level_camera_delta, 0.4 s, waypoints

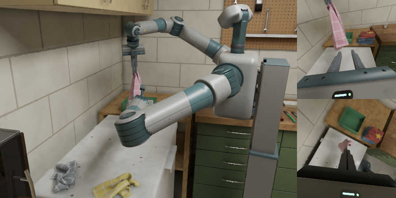R -81 285 1457, 2 93 37, 99 -6 10, 2. L -37 462 1320, 0 37 93, 100 -1 0, 40. Base. Camera 665, 0 30 95, 100 -1 0

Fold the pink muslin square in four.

R500500500500500500499 L482498506504508499500 B500500500
